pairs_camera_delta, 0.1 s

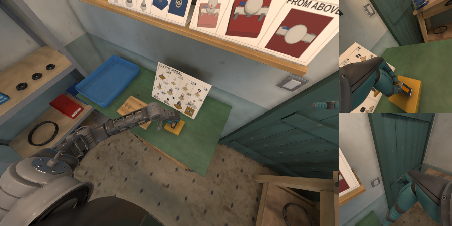R 415 -17 268, 0 -15 99, 100 1 0, 96, tips 15 -12 123, 21 106 124, 4 106 125, -13 107 122. L 28 63 756, 0 44 90, -95 27 -13, 3, tips 15 -33 124, 16 -58 124, 6 -44 68, -10 -41 60. Base. Head 31 64. Camera 845, 0 -44 -90

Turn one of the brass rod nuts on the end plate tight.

R: position x=+0 y=+0 z=+0 rotation rx=+0.0 ry=+0.1 rz=+0.0 | L: position x=+1 y=-1 z=+0 rotation rx=+0.5 ry=-1.3 rz=-3.8 grip=-2 thumb thumb_x=+1 thumb_y=-2 thumb_z=-1 index index_x=+0 index_y=+1 index_z=+0 middle middle_x=+0 middle_y=+0 middle_z=+0 ring ring_x=+0 ring_y=+0 ring_z=+0 | base forward=+0 left=+0 turn_left=+0.0
